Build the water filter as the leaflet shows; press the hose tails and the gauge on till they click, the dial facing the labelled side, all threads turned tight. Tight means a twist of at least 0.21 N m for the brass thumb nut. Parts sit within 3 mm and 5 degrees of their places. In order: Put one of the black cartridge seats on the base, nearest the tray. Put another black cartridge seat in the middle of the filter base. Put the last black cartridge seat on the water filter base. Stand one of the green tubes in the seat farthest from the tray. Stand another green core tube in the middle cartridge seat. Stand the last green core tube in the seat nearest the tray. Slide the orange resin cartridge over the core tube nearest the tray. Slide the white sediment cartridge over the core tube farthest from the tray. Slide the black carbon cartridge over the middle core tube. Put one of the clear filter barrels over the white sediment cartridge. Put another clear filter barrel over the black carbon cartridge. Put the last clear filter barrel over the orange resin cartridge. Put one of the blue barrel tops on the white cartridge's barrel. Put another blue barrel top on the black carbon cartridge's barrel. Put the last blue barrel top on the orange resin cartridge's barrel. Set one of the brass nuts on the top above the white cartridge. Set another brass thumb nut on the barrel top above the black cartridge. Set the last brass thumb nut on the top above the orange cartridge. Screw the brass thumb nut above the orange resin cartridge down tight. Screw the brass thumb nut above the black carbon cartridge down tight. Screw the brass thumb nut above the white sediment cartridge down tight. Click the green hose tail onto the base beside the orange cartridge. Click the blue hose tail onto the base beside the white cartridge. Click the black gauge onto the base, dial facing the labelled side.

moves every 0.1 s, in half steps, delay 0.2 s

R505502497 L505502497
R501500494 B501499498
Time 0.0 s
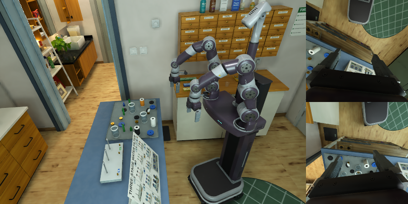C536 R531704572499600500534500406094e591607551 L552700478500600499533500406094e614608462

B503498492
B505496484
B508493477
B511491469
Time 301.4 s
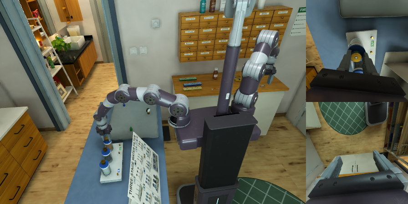C536 R678673525500600500401500490094e647582482 L401744476502600500600498501035e457636466

L506498498500396503500
L506498498500404500500
L507498500500440500500
hold
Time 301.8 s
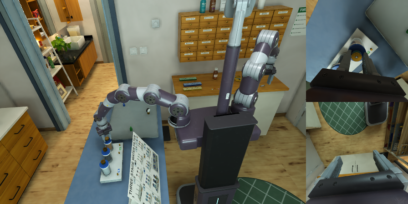C536 R678673525500600500401500490094e647582482 L401744476501600500564499577035e457636466

hold
L508500497500500500495
hold
L506498498500500500495
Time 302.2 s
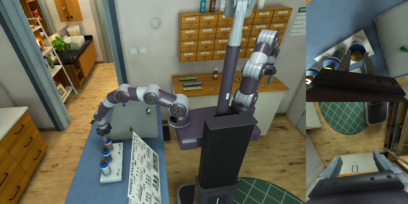C536 R678673525500600500401500490094e647582482 L401744476501600500557499582030e457636466

hold
L507498500501500502495
hold
L507498500500508500500
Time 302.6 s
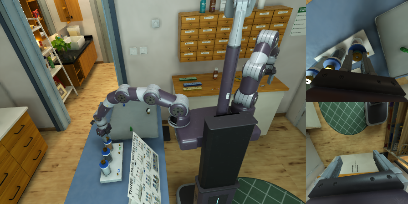C536 R678673525500600500401500490094e647582482 L401744476501600500557499582027e457636466

L507498500500544500500
L507498500500582500500
L507498500500600500500
Re460484475 L508498501500604500500e479554495
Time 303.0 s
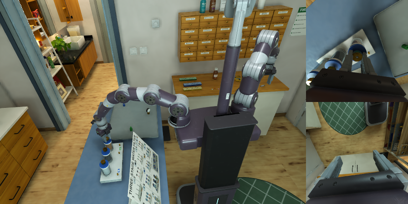C536 R678673525500600500401500490094e647582482 L401744476501600500574499568027e457636466

L510498500502604499500
L511498502502606499500
L511498502502606499500
L513498501502604499500
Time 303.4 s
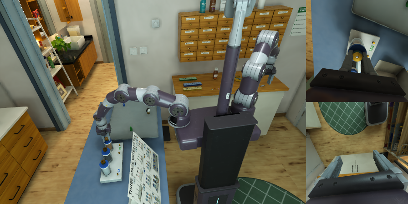C536 R678673525500600500401500490094e647582482 L400744476501600500600499497027e456636466

L514498502502604499500
L516498501502604499500
L517498500500604497500
L517498500500606497500
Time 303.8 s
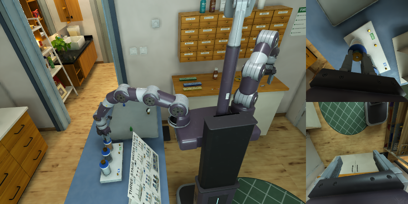C536 R677673525500600500401500490094e647582482 L400744476501600500568499427027e456636466

L519498499500606497500
L518498497500606497500
L518498497500604497500
L519498496500604497500
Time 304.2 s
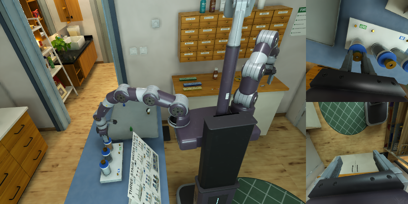C536 R677673525500600500401500490094e647582482 L399744476500600500496500400027e456636466

L518498494500604497500
L518498494499604498500
L518498494499604498500
L517498493499604498500
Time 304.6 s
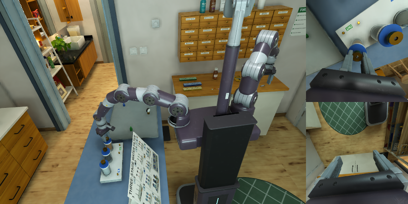C536 R677673525500600500401500490094e647582482 L400744477500600500420500440027e456636466

L515498494499604498500
L514498492499604498500
L514498492499604498500
L511498492499604498500
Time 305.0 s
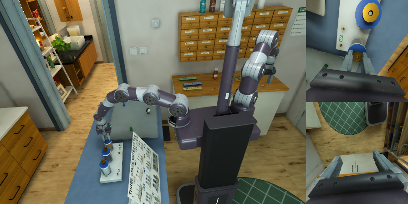C536 R678673525500600500401500490094e647582482 L400744477500600500400500504027e456636466

L511498492499604498500
L510498493499604498500
L510496493500604500500
L508496494500596500500
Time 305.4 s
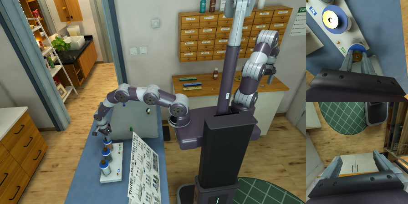C536 R678673525500600500401500490094e646582482 L401744477501600500432501573027e456636466

L508496494500560500500
L508496494500522500500
hold
hold
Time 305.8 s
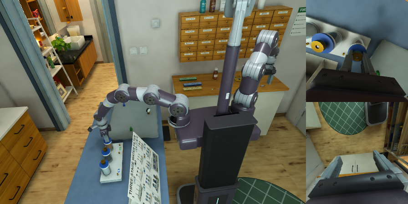C536 R677673525500600500401500490094e646582482 L401744477501600500482500598027e456636466

L507496495500500500510
L507496495500500500508
hold
hold
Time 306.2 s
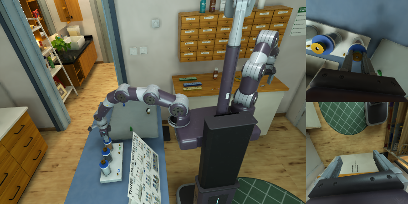C536 R678673525500600500401500490094e646582482 L400744476501600500483500599035e456636466

L513502498500492500500
L512502499500456500500
L510500497497416500500
L510500497497398500500
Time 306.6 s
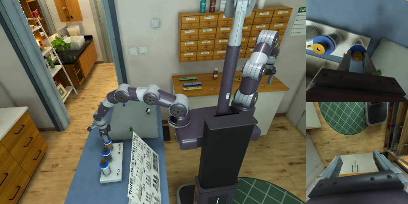C536 R678673525500600500401500490094e646582482 L400744476501600500476500597035e456636466

L510502497500396500500
L510502497500396500500
L510500497499396498500
L513500498499396498500
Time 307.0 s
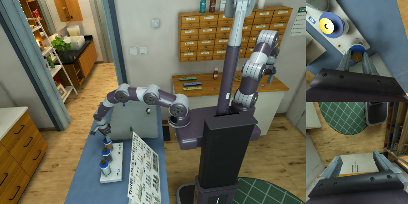C536 R678673525500600500401500490094e646582482 L400744476501600500411501546035e456636466

L513500498499396498500
L513502498497396500500
L513502498497396500500
L512500496500396500500
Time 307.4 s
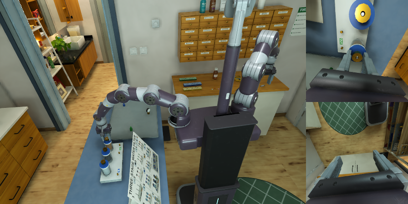C536 R678673525500600500401500490094e646582482 L400744476501600500402501480035e456636466

L510500497500396500500
L510500497499396498500
L509500499499396498500
L509500499498396501500
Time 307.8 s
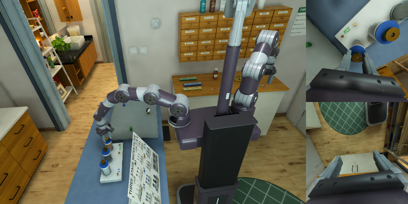C536 R678673525500600500401500490094e646582482 L401744476502600500453501412035e456636466

L510500497498396501500
L510500497500396500500
L509498499500396500500
L509498499498396501500
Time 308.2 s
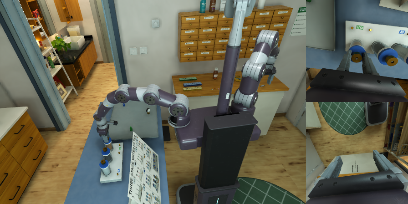C536 R678673525500600500401500490094e646582482 L401744476502600500520499402035e456636466

L509498499498396501500
L506500498500396500500
L506500498500396500500
L506498498498394501500
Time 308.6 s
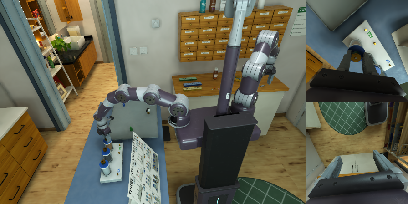C536 R678673525500600500401500490094e646582482 L401744476502600500583499445035e456636466

L507498500498396501500
L509498499498396501500
L508498497498396501500
L506498498498396501500
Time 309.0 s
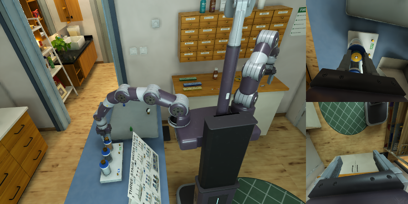C536 R678673525500600500401500490094e646582482 L401744476502600500598498520035e457636466

L506500498498402501500
L507500500500440503500
hold
L506498498500498500500
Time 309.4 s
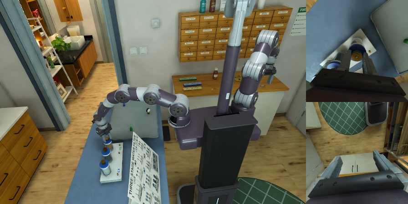C536 R678673525500600500401500490094e646582482 L401744476501600500560499580035e457636466

L506498498500500500495
hold
L509498499500500500495
hold
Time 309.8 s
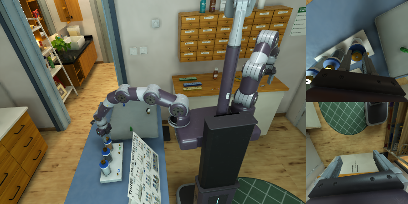C536 R678673525500600500401500490094e646582482 L401744476501600500557500582030e457636466

L509498499500500500495
hold
L509498499500508500500
L509498499500544500500
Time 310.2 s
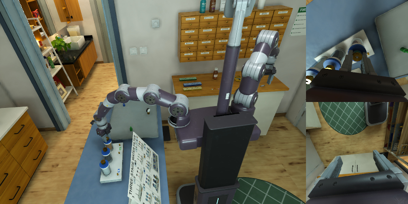C536 R678673525500600500401500490094e647582482 L401744476501600500557500582027e457636466

L509498499500584500500
Re460484475 L509498499500602500500e479554495
L510498500502606499500
L510498500502606499500
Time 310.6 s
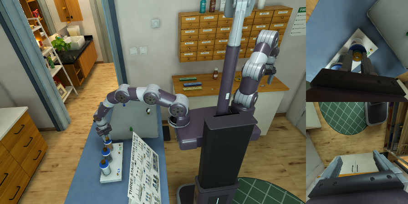C536 R677673525500600500401500490094e647582482 L400744476501600500590499544027e456636466

L513498501502606499500
L513498501502604499500
L513498501502606499500
L514498500502606499500
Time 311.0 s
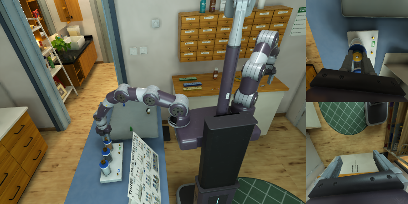C536 R677673525500600500401500490094e646582482 L400744476501600500590499457027e456636466

L516498501500604497500
L517498500500604497500
L517498500500606497500
L518498497500606497500
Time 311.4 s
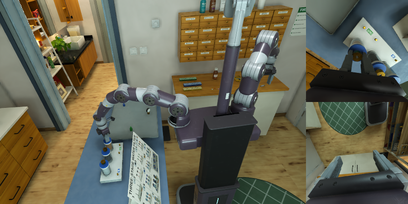C536 R677673525500600500401500490094e647582482 L400744476501600500542500409027e456636466

L518498497500606497500
L518498497500604497500
L518498497500604497500
L518498494500606497500
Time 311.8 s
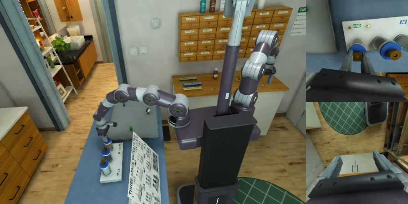C536 R677673525500600500401500490094e647582482 L400744477501600500465500406027e456636466

L518498494500604497500
L518498494499604498500
L515498494499606498500
L515498494499606498500
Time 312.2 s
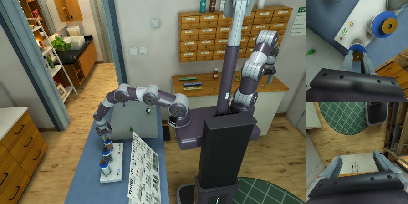C536 R677673525500600500401500490094e647582482 L400744477501600500409501459027e456636466

L514498492499600498500
L514498492499564498500
hold
L513498498500504500495
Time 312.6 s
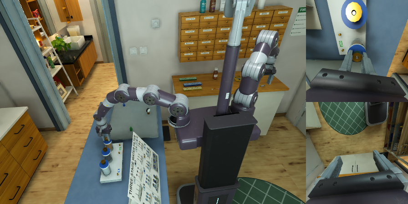C536 R677673525500600500401500490094e647582482 L400744476501600499403501523029e456636466

hold
hold
hold
L510498497500500500510
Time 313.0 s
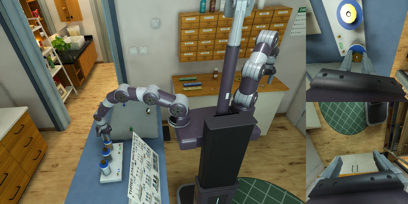C536 R677673525500600500401500490094e647582482 L400744476501600499403501525029e456636466

L510498497500500500506
hold
hold
L512490496
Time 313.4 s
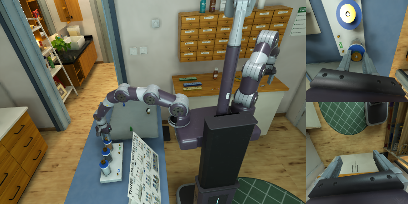C536 R678673525500600500401500490094e646582482 L400743476500600500403500525035e456636466

L510468497
L511456495500496500500
L512460486499490498500
L513476476499482498500
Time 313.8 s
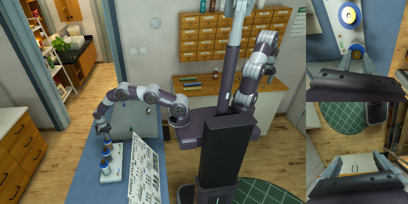C536 R677673525500600500401500490094e646582482 L400738476500600500403500524035e457631466

L514490468499474498500
L512500462500468497500
L509500461500466500500
L509502461500466500500
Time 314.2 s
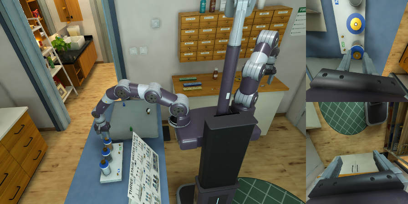C536 R678673525500600500401500490094e646582482 L400734470501600500400501506035e458627462

L509500464500466500500
L510500463500466500500
L510500463498466501500
L508502463498466501500
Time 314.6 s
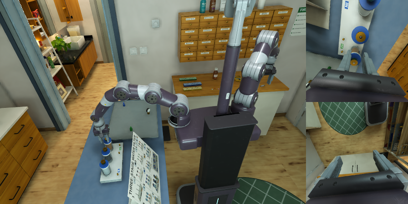C536 R678673525500600500401500490094e646582482 L401735462501600500402501480035e458626458

L508502463500466500500
L509500464500468500500
L508500467500472500500
L508500477500458500500
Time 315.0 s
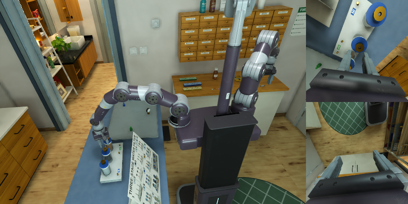C536 R678673525500600500401500490094e646582482 L402735454501600500410501456035e458625453

L506500491500428500500
L504500499498408501500
L506500501500402500500
L506500501500400500500
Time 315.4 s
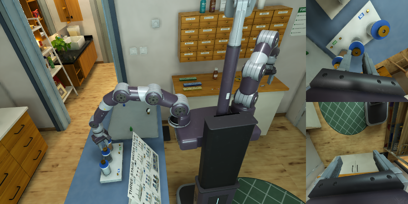C536 R678673525500600500401500490094e646582482 L402735451501600500449500414035e458626451

L507498500500400500500
L507498500500400500500
L504500499500400500500
L504500499500400500500
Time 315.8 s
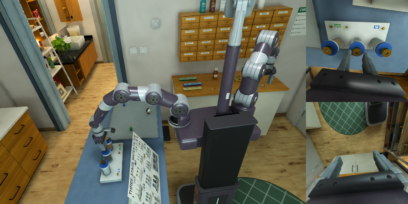C536 R678673525500600500401500490094e646582482 L402735451501600500522500402035e458625451

L506500501501400502500
L506498501500402503500
L504498499498400501500
L507498500500402500500
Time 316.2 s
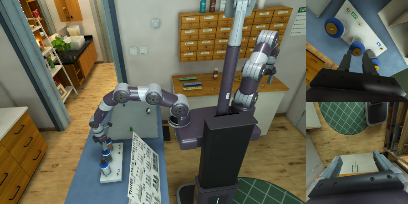C536 R678673525500600500401500490094e646582482 L402735451500600500577500436035e458625451

L507500500500402500500
L504500499501400502500
L504500499501400502500
L506498501500400500500
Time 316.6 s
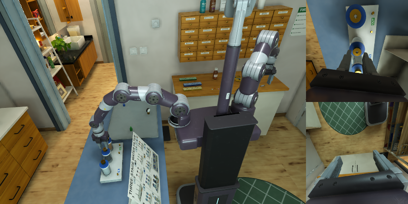C536 R678673525500600500401500490094e646582482 L402735451500600500599500515035e458626451

L506498501500400500500
L506500501500400500500
L506500498500402500500
L506500498498424501500
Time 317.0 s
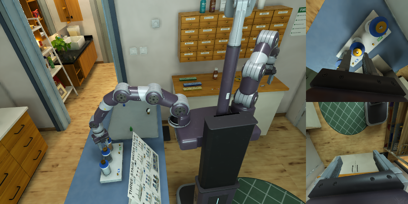C536 R678673525500600500401500490094e646582482 L402735452500600500569499572035e458626451

L504498499498462501500
hold
hold
hold
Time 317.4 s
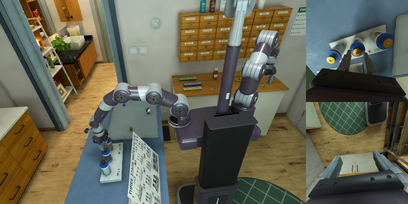C536 R678673525500600500401500490094e646582482 L402735451500600500539500592035e458626451

hold
hold
L507500500
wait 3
L506510501
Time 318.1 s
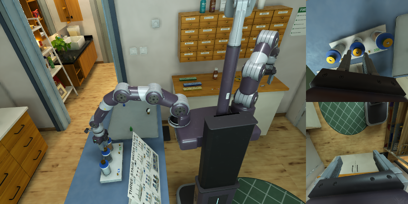C536 R678673525500600500401500490094e646582482 L402735451500600500540500592035e458625451

L506520501
L506526501
L506528501
L506526501
